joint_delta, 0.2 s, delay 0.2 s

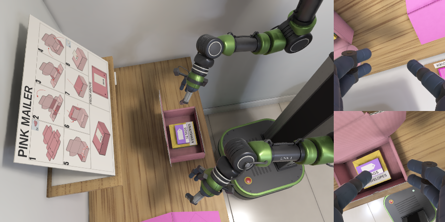R joints 0 -11 118 34 -71 108, 496 -171 1048, 35 -6 -94, -43 -90 -10, 49, tips 0 -34 145, 12 33 147, -12 33 146. L joints -10 -4 109 -35 -62 -102, 573 181 1051, 46 -17 -87, 57 81 15, 50, tips 0 34 145, 12 -33 147, -12 -33 146. Torso joints 818. Base. Camera 650 310 1966, -7 -42 -90, -96 27 -5

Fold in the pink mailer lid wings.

R500501499501500500501t500500500i500500500m500500500 L500501499500500500499t500500500i500500500m500500500 B491494392
